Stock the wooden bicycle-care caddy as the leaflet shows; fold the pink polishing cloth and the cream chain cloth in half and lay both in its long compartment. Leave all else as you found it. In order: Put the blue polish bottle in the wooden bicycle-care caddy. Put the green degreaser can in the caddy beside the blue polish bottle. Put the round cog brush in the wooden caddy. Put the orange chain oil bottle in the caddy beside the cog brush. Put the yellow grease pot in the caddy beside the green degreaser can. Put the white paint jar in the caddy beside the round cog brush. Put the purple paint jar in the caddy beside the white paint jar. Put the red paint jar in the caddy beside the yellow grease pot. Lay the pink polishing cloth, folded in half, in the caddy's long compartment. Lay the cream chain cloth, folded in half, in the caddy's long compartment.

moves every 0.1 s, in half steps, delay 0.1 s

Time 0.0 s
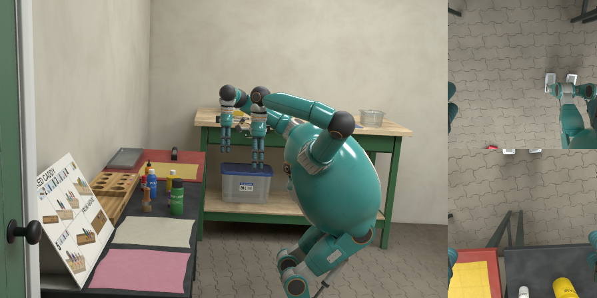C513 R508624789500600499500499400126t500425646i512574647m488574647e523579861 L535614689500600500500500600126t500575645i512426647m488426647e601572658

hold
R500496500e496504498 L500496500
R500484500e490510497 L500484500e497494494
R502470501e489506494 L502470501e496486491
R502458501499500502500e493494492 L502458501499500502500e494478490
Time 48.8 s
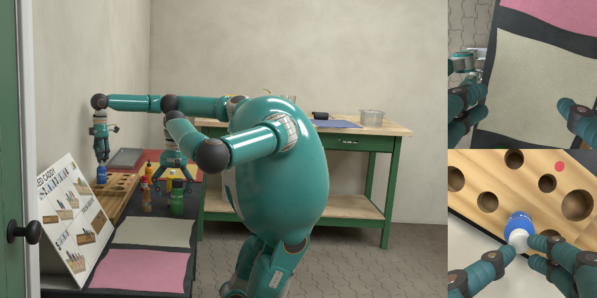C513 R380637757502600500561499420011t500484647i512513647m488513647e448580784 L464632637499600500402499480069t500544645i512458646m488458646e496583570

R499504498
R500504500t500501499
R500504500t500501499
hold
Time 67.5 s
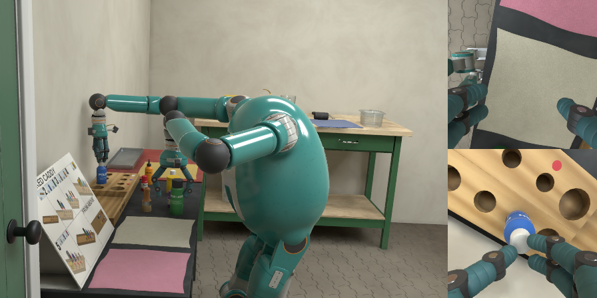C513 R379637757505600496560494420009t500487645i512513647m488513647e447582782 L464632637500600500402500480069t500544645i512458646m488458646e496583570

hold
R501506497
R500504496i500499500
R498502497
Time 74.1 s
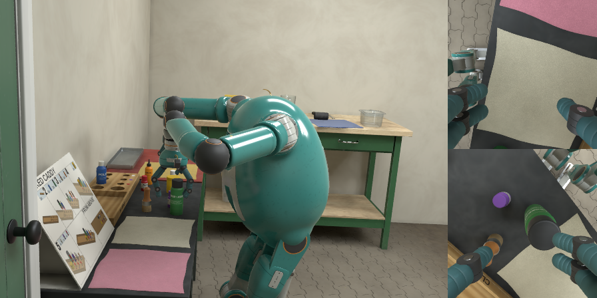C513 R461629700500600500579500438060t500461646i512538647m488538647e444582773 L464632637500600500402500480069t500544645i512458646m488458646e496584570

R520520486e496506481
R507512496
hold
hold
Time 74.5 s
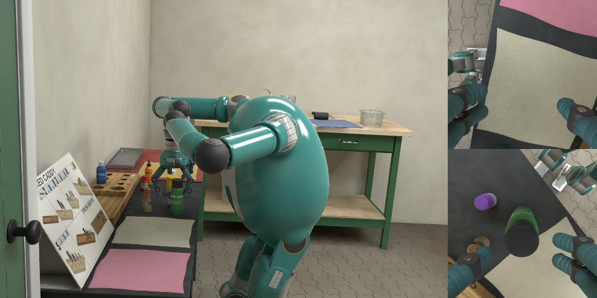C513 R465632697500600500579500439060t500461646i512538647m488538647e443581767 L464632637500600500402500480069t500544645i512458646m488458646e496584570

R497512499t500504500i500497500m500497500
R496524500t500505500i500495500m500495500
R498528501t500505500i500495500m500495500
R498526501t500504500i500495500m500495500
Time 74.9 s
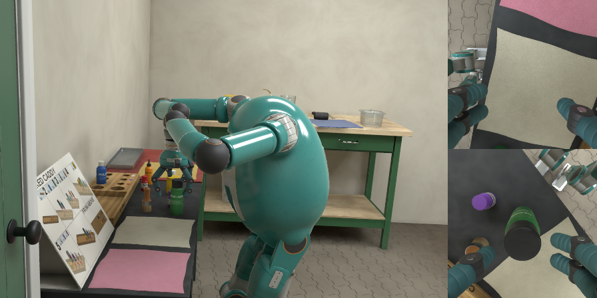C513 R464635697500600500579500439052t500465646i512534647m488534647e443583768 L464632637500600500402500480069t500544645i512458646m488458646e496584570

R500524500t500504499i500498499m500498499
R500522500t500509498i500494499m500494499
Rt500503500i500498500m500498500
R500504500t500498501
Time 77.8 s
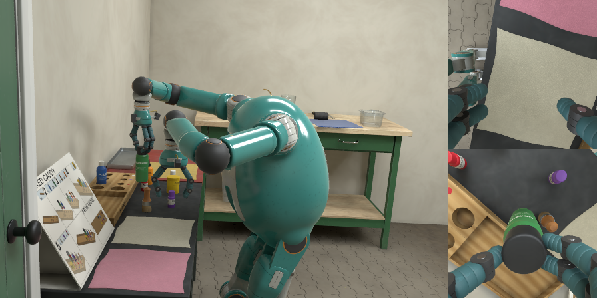C513 R423616718502600499571498430033t500475645i512527647m488523646e450570786 L464632637499600500402499480069t500544645i512458646m488458646e496584570

R408518544499508503500
R406518545501508502500
R408516544500508500500
R408516544498508501500
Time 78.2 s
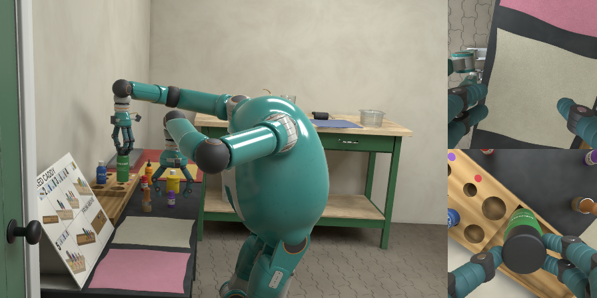C513 R402620729502600499567498426033t500475645i512527647m488523646e449573784 L464632637499600500402499480069t500544645i512458646m488458646e496584570

R408516544499508503500e485500467
R408516542501508502500e483498454
R425518534501508502500
R455528519
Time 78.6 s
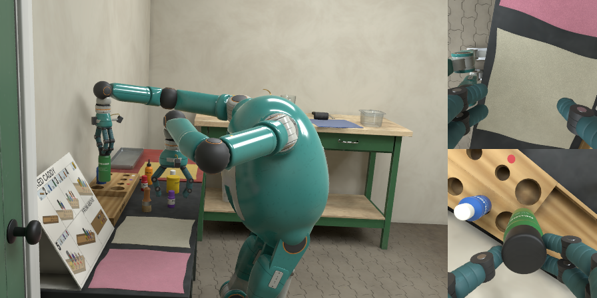C513 R385623738501600499563498422033t500475645i512527647m488523646e446573778 L464632637499600500402499480069t500544645i512458646m488458646e496583570

R479520508
hold
hold
hold
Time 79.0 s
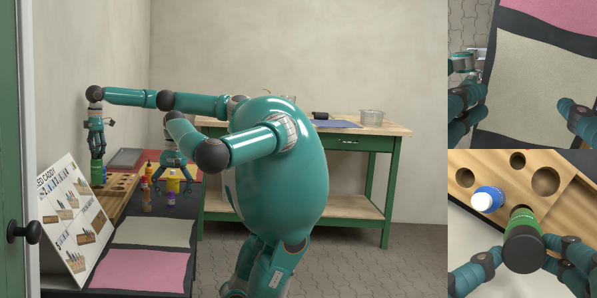C513 R378627741501600499561499421033t500475645i512527647m488523646e444575774 L464632637500600500402500480069t500544645i512458646m488458646e496583570

hold
hold
R500500500
R500504500
R502508499
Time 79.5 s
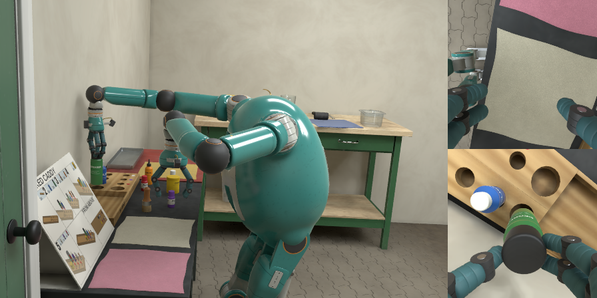C513 R378628741501600499561499421033t500475645i512527647m488523646e444575774 L464632637500600500402500480069t500544645i512458646m488458646e496583570

R502510499502502499500
R501510502
R501512502502500499500
R500512500
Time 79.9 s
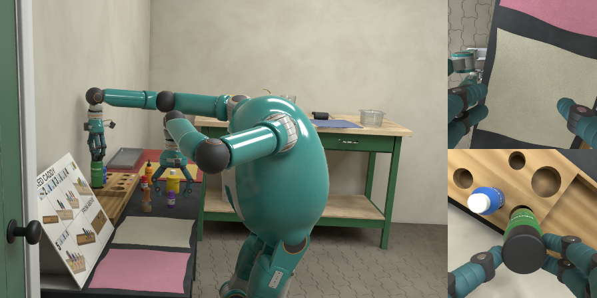C513 R379630741501600500561499420033t500475645i512527647m488523646e444576774 L464632637500600500402500480069t500544645i512458646m488458646e496583570

R500510500
R500510500
R500510500
R500510500
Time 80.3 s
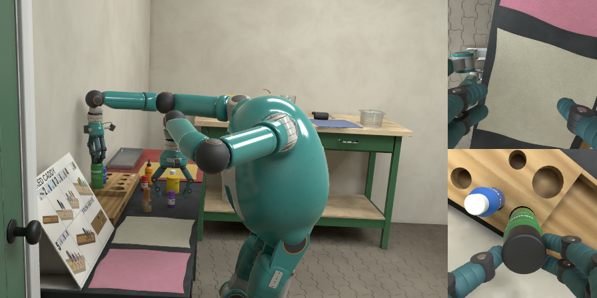C513 R379633741501600500561499421033t500475645i512527647m488523646e444577774 L464632637500600500402500480069t500544645i512458646m488458646e496583570

R500510500
R500510500
R500510500
R500510500
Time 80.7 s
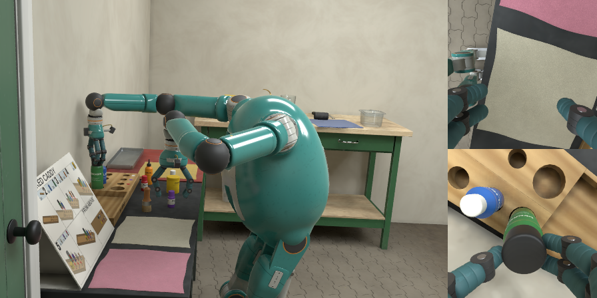C513 R379635741501600500561499421033t500475645i512527647m488523646e444578774 L464632637500600500402500480069t500544645i512458646m488458646e496583570

R502510499
R502510499
R500510500
R500510500
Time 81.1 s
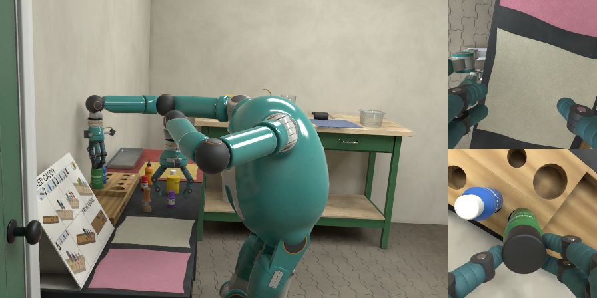C513 R379638741501600500561499421032t500475645i512527647m488523646e444580774 L464632637500600500402500480069t500544645i512458646m488458646e496583570

R500510500
R500498500
hold
hold
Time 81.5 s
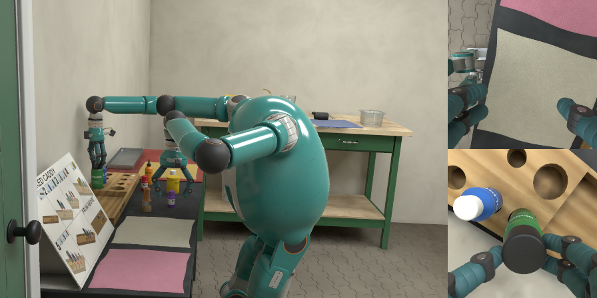C513 R379638741501600500561499421032t500475645i512527647m488523646e444580774 L465632637500600500402500480069t500544645i512458646m488458646e496584570

hold
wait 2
R499500498t500509498i500492498m500494499
Rt500501500i500499500m500499500
Rt500499500i500501500m500501500
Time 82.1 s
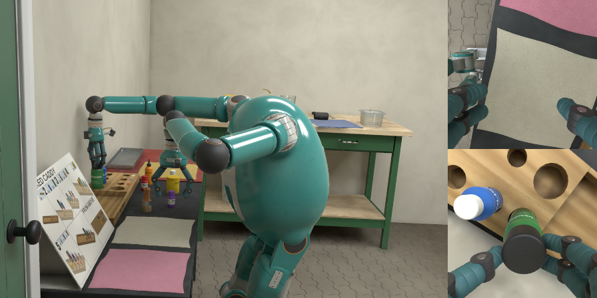C513 R379638741501600500561499421033t500475645i512527647m488523646e444580774 L464632637500600500402500480069t500544645i512458646m488458646e496583570

Rt500498500i500503500m500503500
Rt500497500i500504500m500504500
Rt500495500i500505500m500505500
Ri500503500m500505500
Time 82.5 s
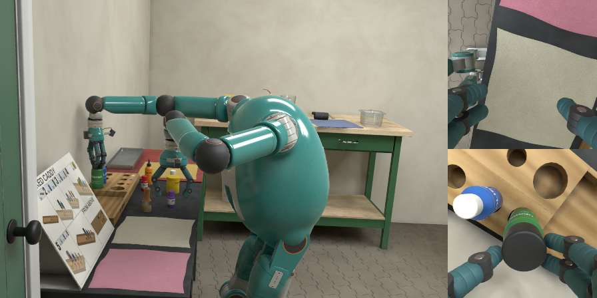C513 R379638741501600500561499421040t500472646i512531647m488527646e444580774 L464632637500600500402500480069t500544645i512458646m488458646e496584570

Rt500497500i500500499
Ri500499500
hold
R501488502
R501462502
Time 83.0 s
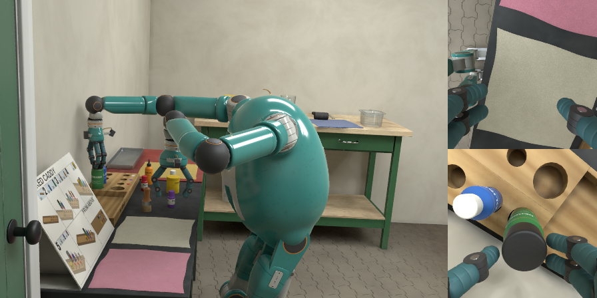C513 R379638741501600500561499421046t500468646i512532647m488531646e444580774 L464632637500600500402500480069t500544645i512458646m488458646e496584570

R512440493t500501500
R534432475t500505499i500496500m500497500
R556450461t500503500i500497500m500498500
R572488449501500502500t500504499i500497499m500497499
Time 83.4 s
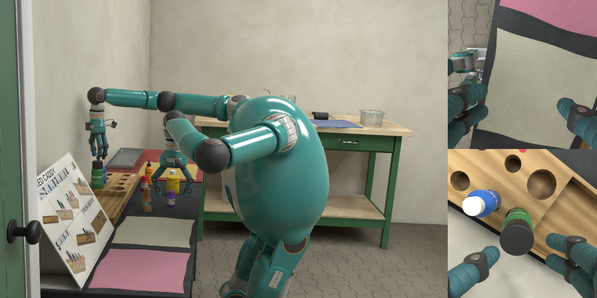C513 R383625737501600500561499421042t500471645i512530647m488530646e446574777 L464632637500600500402500480069t500544645i512458646m488458646e496583570

R582522443t500509498i500493499m500492499
R585532439t500501500i500499500m500499500e508512521
R585532439t500505499i500495499m500496499
R585532439t500496502i500502501m500502501
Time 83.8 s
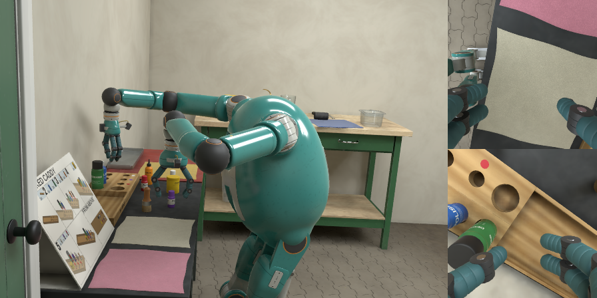C513 R401629725500600501561500421033t500476644i512526646m488526646e447577782 L464632637500600500402500480069t500544645i512458646m488458646e496584570

R585532439t500496501
R585534439500500500500t500496501i500502501
R583534440
R583534440
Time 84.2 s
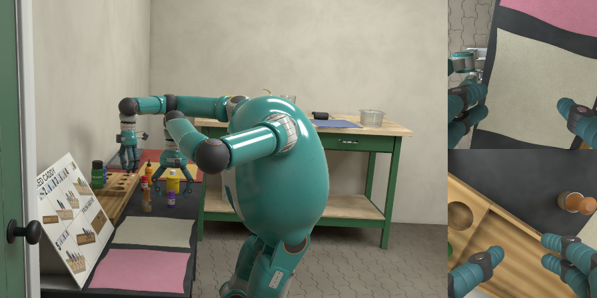C513 R417635713500600500561501421037t500473646i512527647m488527647e447581781 L464632637500600500402500480069t500544645i512458646m488458646e496584570

R571528447
R556520461
R533512476
R515506489
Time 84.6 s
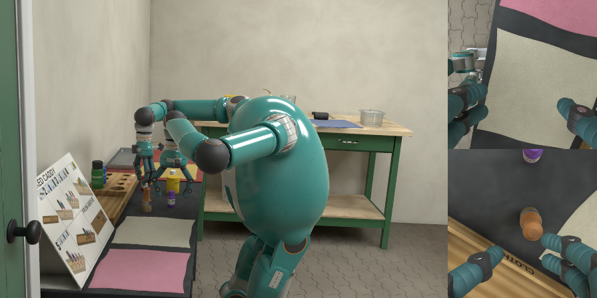C513 R433641702500600500561500421037t500472646i512527647m488527647e445585775 L464632637500600500402500480069t500544645i512458646m488458646e496584570

hold
hold
R500514504498500501500t500503500i500496500m500496500
R502530508t500505500i500494500m500495500
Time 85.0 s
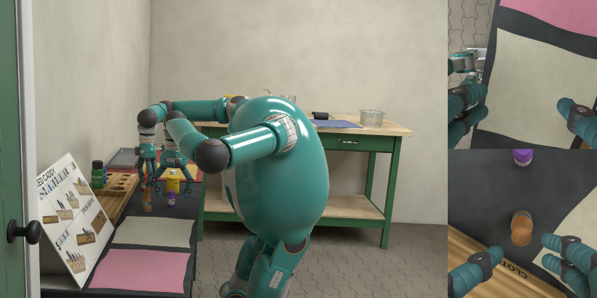C513 R435642700500600500561500421037t500472646i512527647m488527647e445586773 L464632637500600500402500480069t500544645i512458646m488458646e496584570

R501538506t500505500m500495500
R498536501t500501500i500499500m500499500
R500536500t500505499i500496499m500496499
R500532500t500502500i500498500m500497500
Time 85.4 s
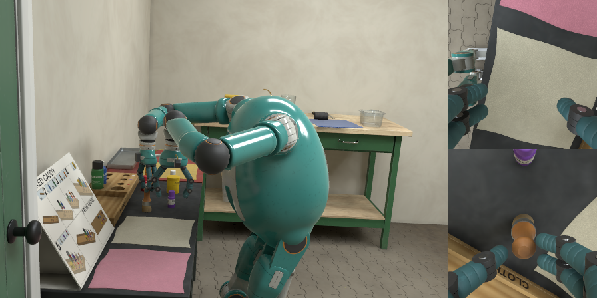C513 R435649701500600500561500421028t500477646i512522647m488522647e445590775 L464632637500600500402500480069t500544645i512458646m488458646e496584570

R500518500t500506499i500495499m500495499
Rt500500501i500499500m500499500
Rt500499500
Rt500503500i500497500m500497500
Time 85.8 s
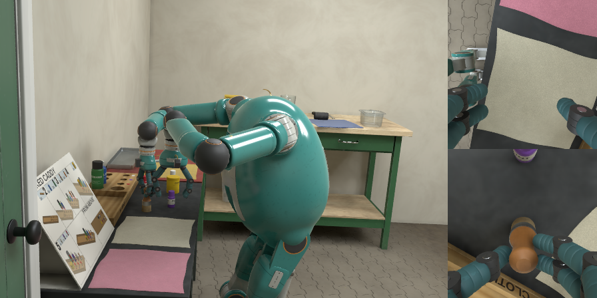C513 R435653701500600500561500421020t500481645i512518646m488519646e446592775 L464632637500600500402500480069t500544645i512458646m488458646e496584570

Rt500505500i500496500m500496500
Ri500496500
Rt500499500i500501500m500496500
Rm500496501
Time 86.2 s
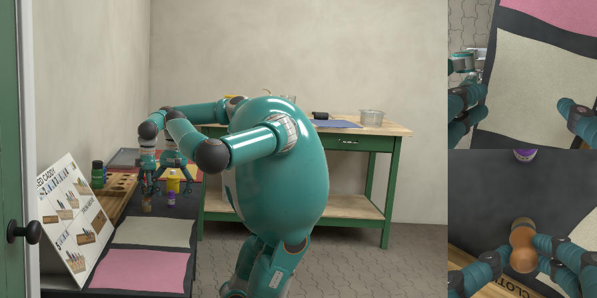C513 R435653701500600500561500421017t500483646i512518647m488516646e446592775 L464632637500600500402500480069t500544645i512458646m488458646e496584570

Rt500503499i500498499m500501500
Rt500509497i500493498m500497498
Rt500514495i500489497m500493497
R500496500m500492497
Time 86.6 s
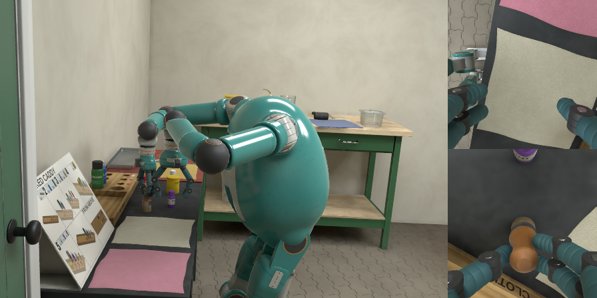C513 R435653701500600500561500421016t500483645i512518647m488514646e446592775 L464632637500600500402500480069t500544645i512458646m488458646e496584570

R498474501i500489496
R495450507i500488496
R480442533m500494498e505458529
R463448561
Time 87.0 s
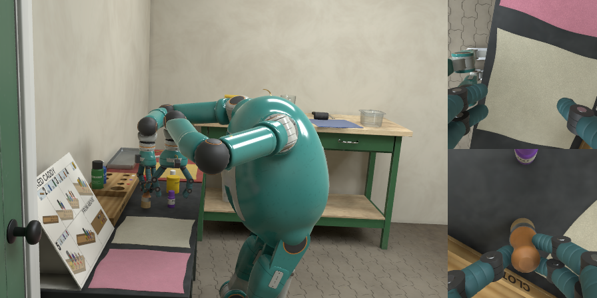C513 R435648702500600499561500421013t500485645i512518647m488512646e446589776 L464632637500600500402500480069t500544645i512458646m488458646e496584570

R450466577
R445486588
R441496590
R441496590
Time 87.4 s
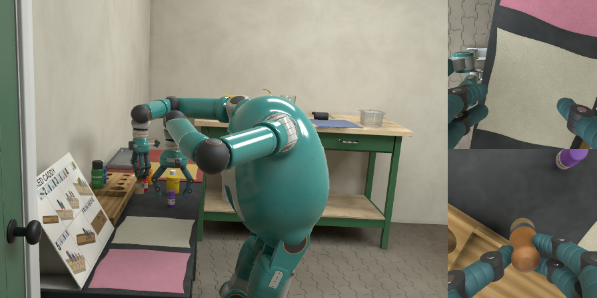C513 R425640717500600499561500421013t500485645i512517647m488512646e450583788 L464632637500600500402500480069t500544645i512458646m488458646e496584570

R442498591499500498500
R442496591
R441496590
R441496590e519486524
